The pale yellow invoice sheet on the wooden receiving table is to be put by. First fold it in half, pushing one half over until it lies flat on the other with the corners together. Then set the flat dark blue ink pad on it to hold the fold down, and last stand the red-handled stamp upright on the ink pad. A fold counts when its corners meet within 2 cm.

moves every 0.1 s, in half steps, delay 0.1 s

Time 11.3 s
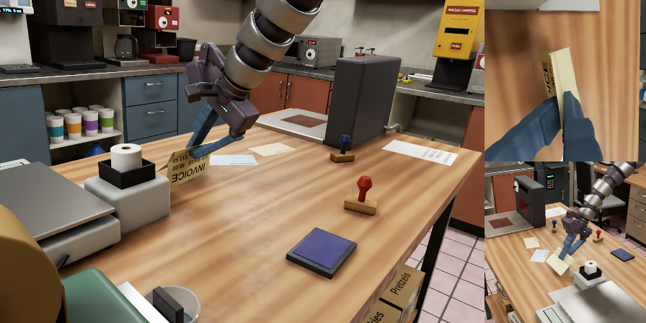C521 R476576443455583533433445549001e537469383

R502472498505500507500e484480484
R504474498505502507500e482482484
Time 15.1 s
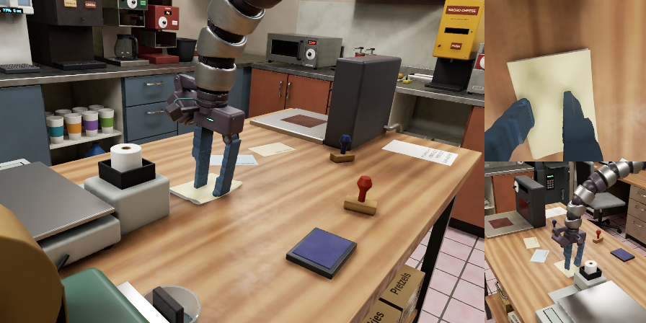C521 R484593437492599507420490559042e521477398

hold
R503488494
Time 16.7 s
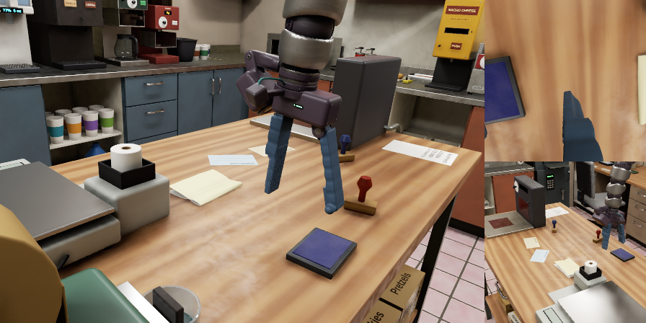C521 R522575398491599506419490558104e535441379

R546544449
R530544467
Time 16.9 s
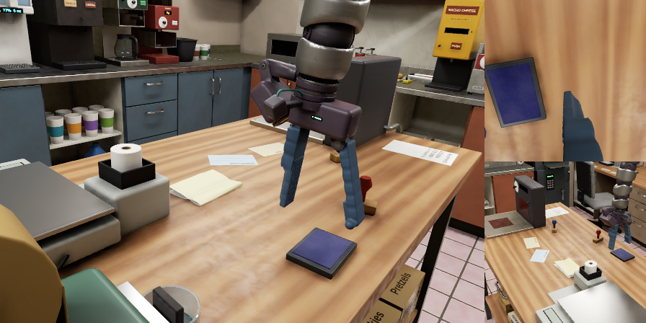C521 R527579392492599506419490558104e539441378

R519530476
R509512489
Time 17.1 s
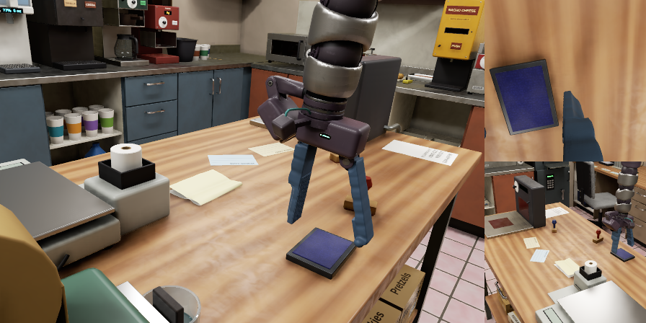C521 R530584389493600505419491558104e541446380

hold
hold
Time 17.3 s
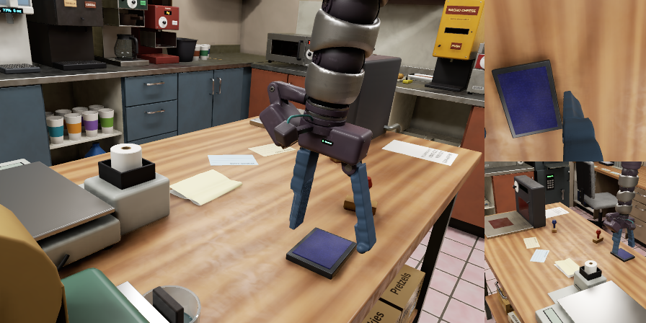C521 R531586388493600506419491558104e541448380

hold
hold
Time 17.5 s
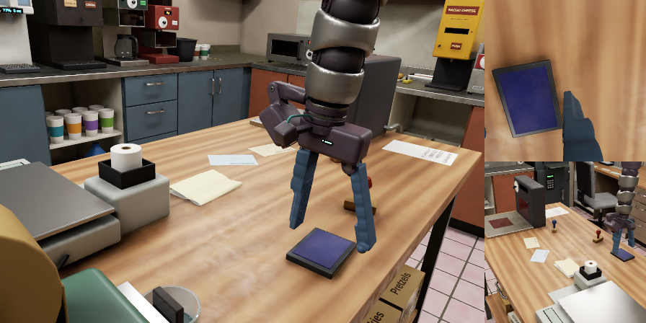C521 R531585388493600506419491558104e541448380

R500498498
hold
R498498498
hold
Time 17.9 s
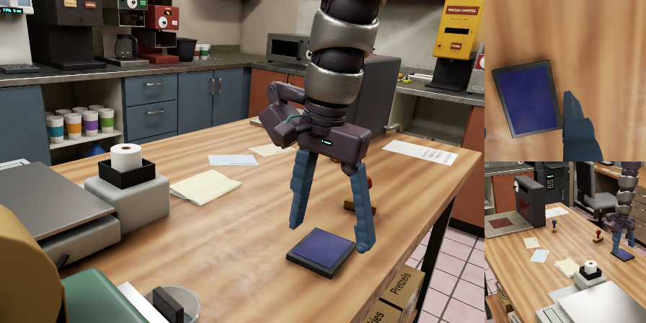C521 R531586388493600506419491558104e540448380

hold
hold
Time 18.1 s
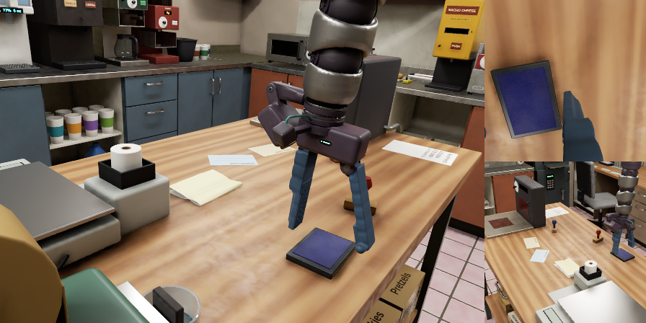C521 R530586388493600506419491558104e540448380

R499510492498500500500
R499524488
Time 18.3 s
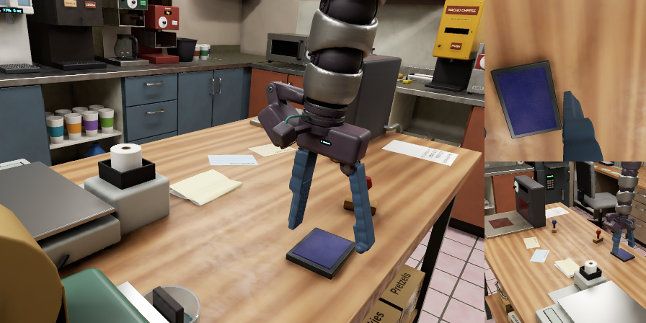C521 R530586388493600505419491558104e540448380

R499528490
R501526492500500500485
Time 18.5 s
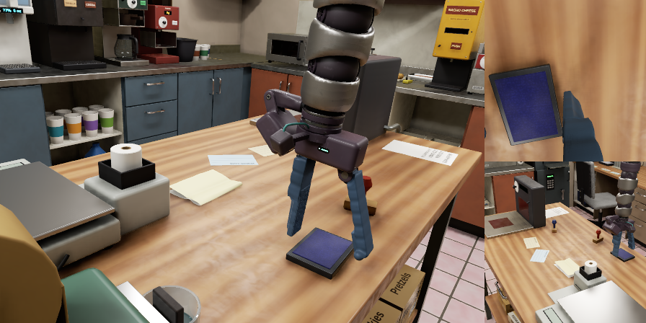C521 R530590387494600504419492558104e539451381

R505514494
R507500495500500502468
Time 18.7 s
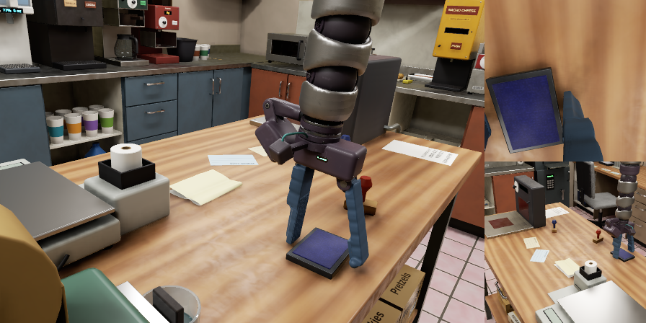C521 R530593387494600504419493558091e539454382

R507494493
R507496495
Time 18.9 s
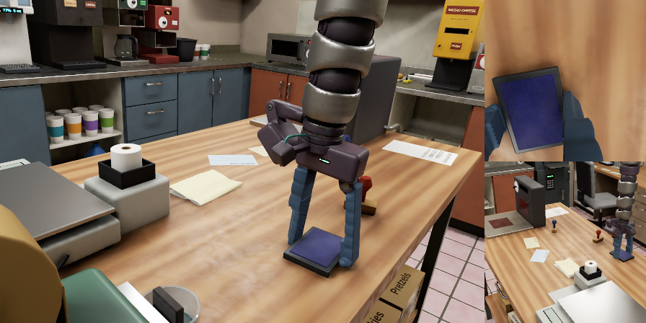C521 R531592386493600504419492558079e540455382

hold
hold
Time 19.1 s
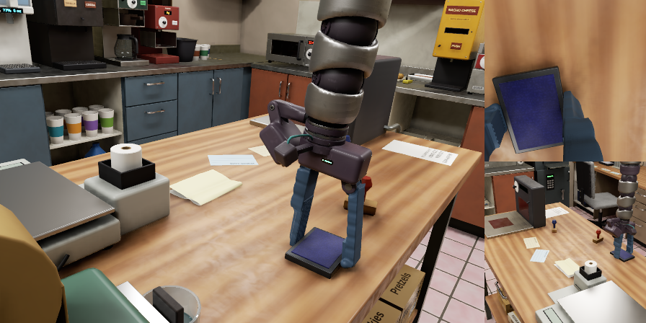C521 R531592386493600504419492558078e541455383

hold
hold
R498478500
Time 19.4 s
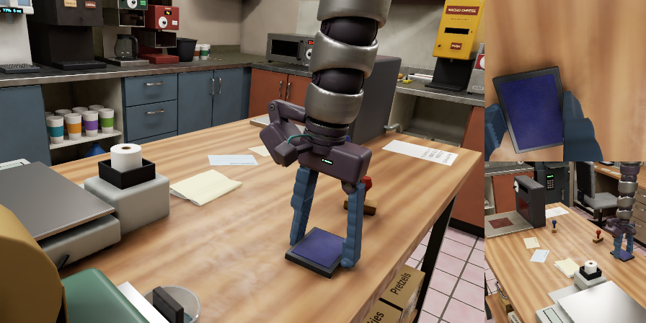C521 R531592386493600504419492558078e541455383

R493458505
R486434517
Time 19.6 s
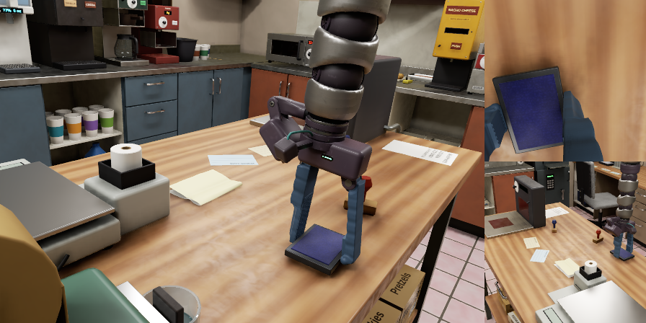C521 R531590386493600504419492558078e541454382

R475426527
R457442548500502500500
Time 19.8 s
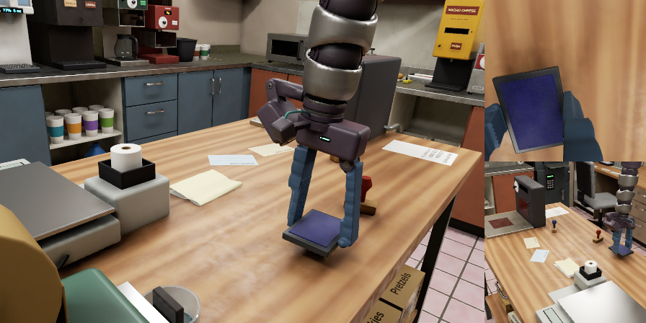C521 R529582389493600504419492558078e540447380

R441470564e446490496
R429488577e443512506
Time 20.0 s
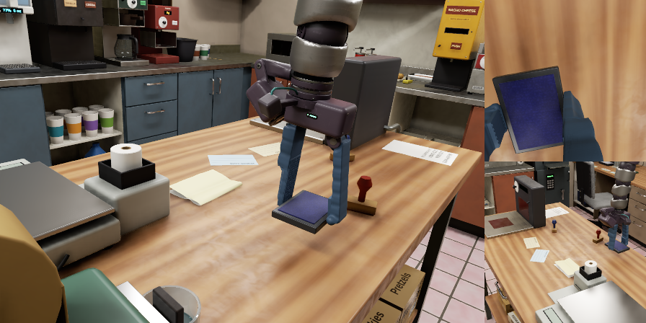C521 R523577395494600504419492559076e537441377

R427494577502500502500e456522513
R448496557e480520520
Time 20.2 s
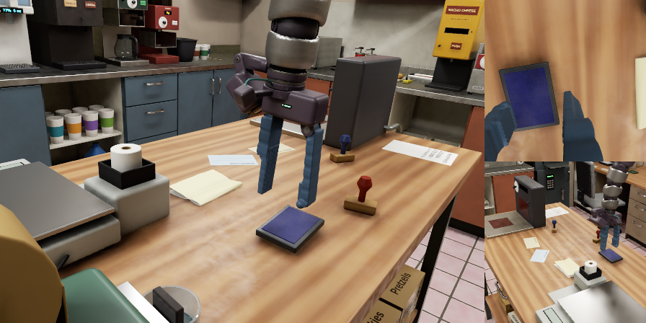C521 R515576403494600504419493558066e529443377

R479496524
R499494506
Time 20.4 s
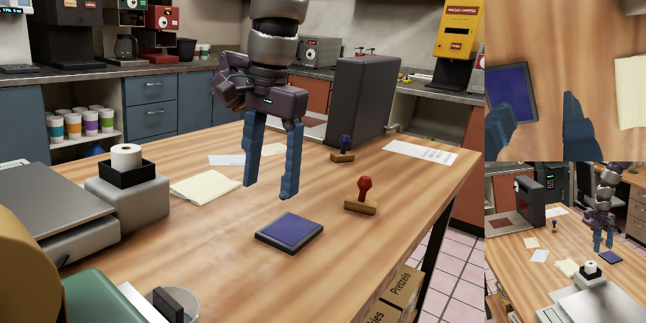C521 R509576409494600504419493559066e525445379

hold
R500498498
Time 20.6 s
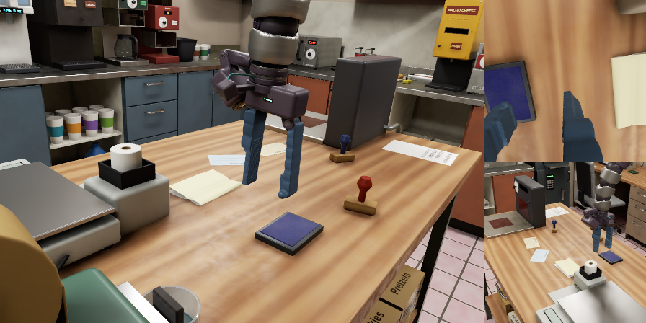C521 R510576409493600504419492559066e526445380

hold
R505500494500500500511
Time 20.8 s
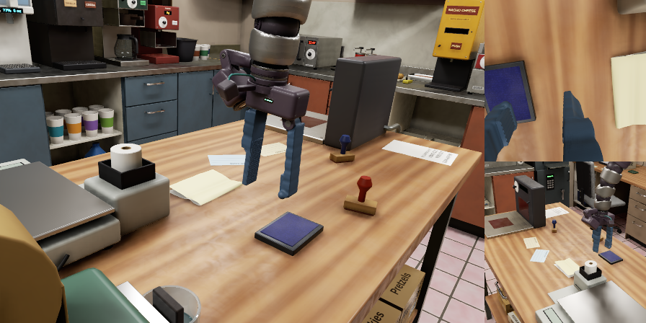C521 R510576409493600505419492559066e526445380

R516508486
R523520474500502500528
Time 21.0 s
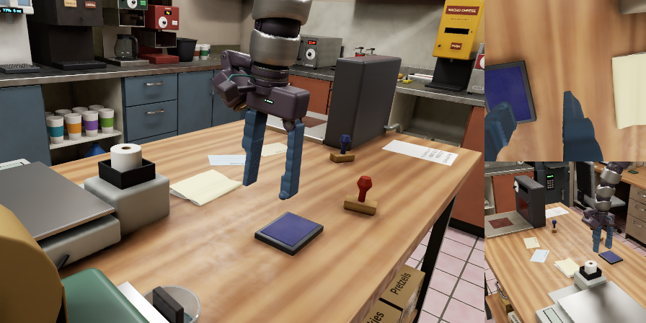C521 R510577409493600505419492559072e527445380

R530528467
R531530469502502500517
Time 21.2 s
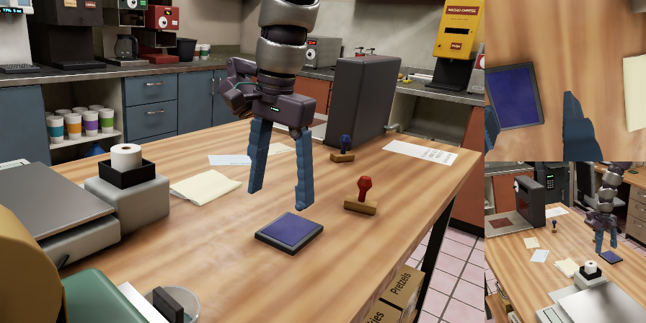C521 R513580405493600504420492559095e528446380

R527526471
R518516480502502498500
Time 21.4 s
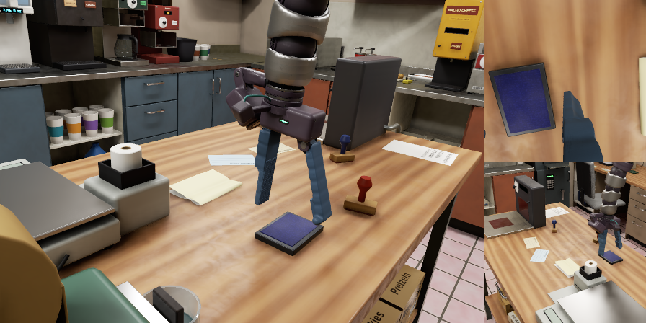C521 R517584402493600505420491560104e530448381

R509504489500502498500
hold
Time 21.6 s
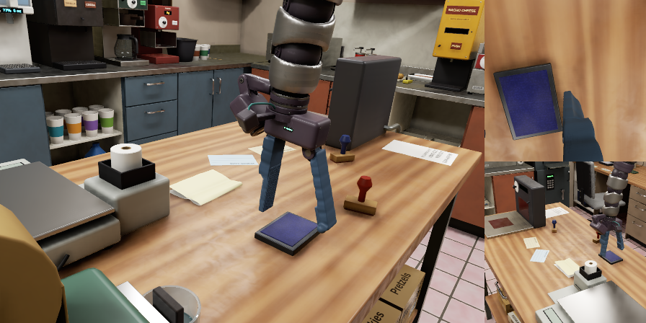C521 R518585401493600505421491560104e531450381

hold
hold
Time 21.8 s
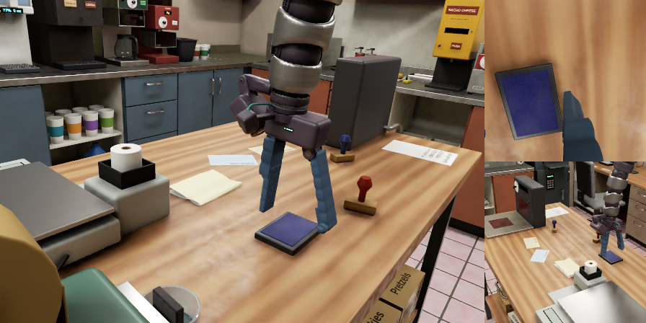C521 R518585401493600505421491560104e530450381

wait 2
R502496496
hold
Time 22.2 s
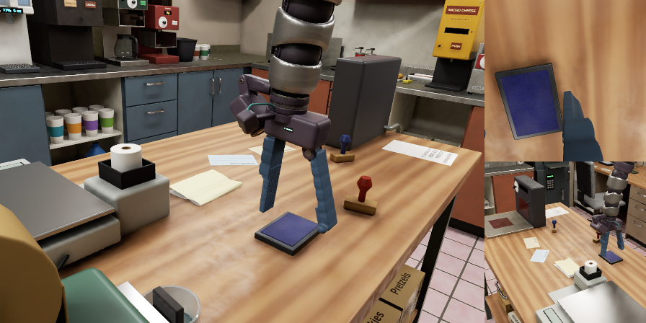C521 R518585401493600505421492560104e530450381

hold
hold
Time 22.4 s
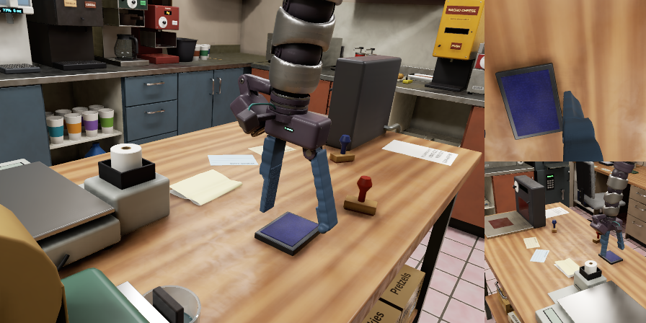C521 R518585401493600505421492560104e530450381

R500510498
R500526498
R500532498
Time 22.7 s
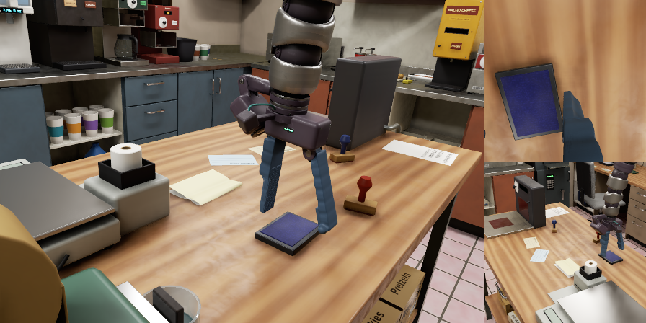C521 R518586401493600505421492561104e530451381

R502526498502502500484
R504514496
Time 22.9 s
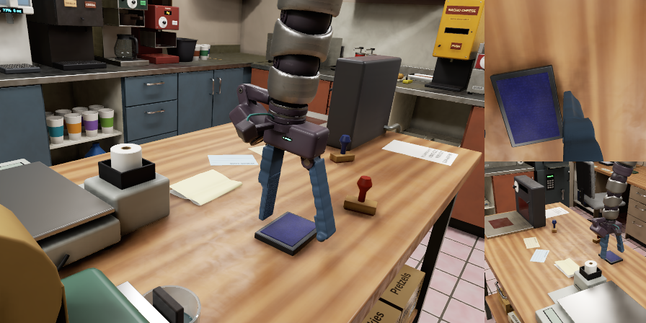C521 R518590401494600505421492561104e530454383

R505502494502500500462
R507496493
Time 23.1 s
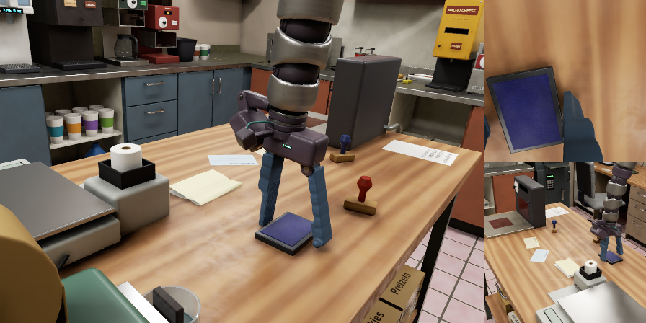C521 R519592401494600505421492561091e530456383

R507496491
hold
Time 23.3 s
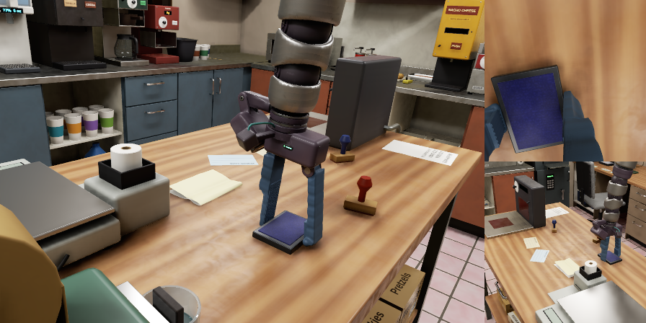C521 R519592400493600506421491561079e530456383

R502496496
hold
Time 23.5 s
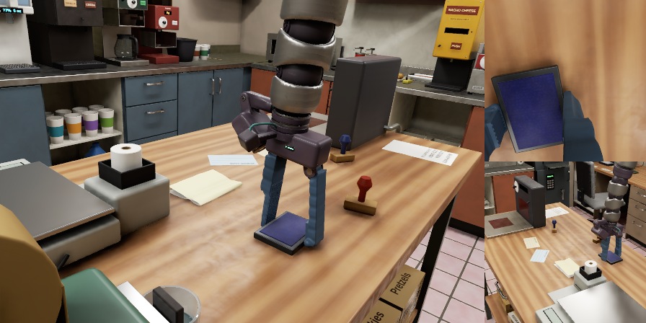C521 R520592400493600506421491561078e530456383

hold
R500480500
R496460504
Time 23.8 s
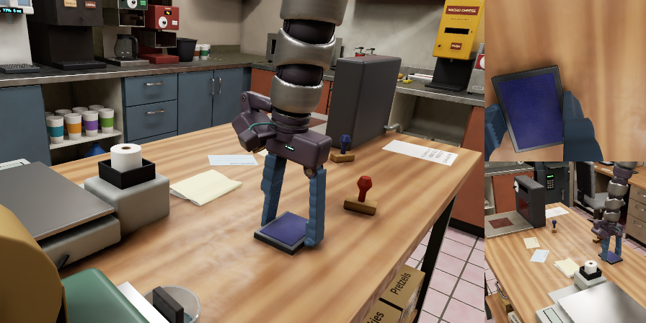C521 R520592400493600506421491561078e530456383

R489438511
R480428520498500500500
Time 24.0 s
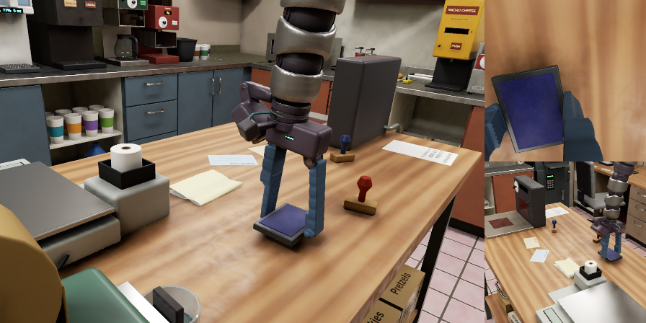C521 R519587400493600506421491561078e530453382

R461438544
R445462560
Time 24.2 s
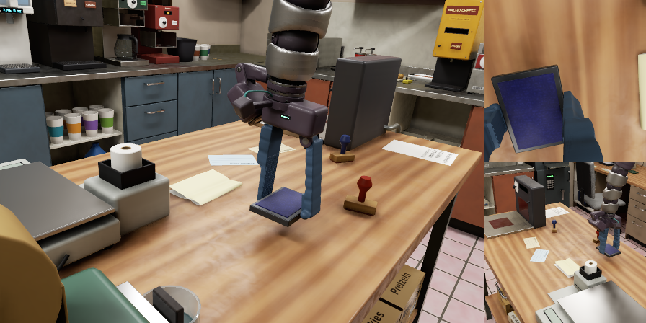C521 R516579403494600505421492561078e530446379

R434480569
R430490571
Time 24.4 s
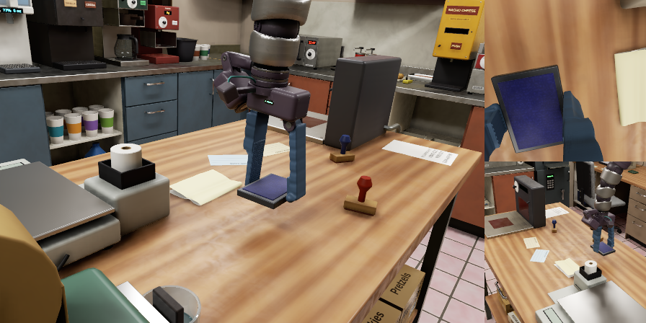C521 R509576411495600504421494561078e526446380

R430494571
R432496567501498506500
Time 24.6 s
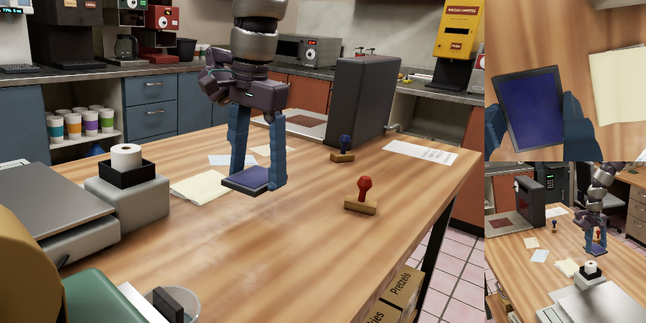C521 R502576418496600504421494561078e523449382

R428494567
R428496567e491552549
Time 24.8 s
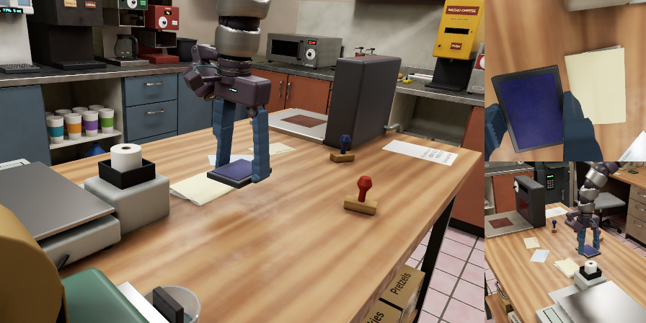C521 R495576426495600504421494560078e523453387

R435502565e483558546
R441510562e474564537
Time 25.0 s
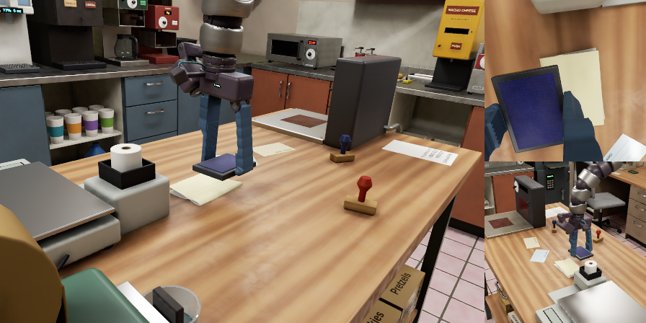C521 R487575433494600504421493560078e522459393

R457518546e477562524
R477522526e488550515
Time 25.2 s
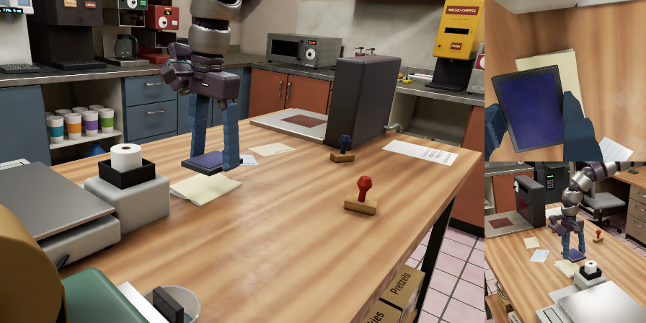C521 R481577439494600503421493561078e519466397

R491512511e495528506
Re498512502
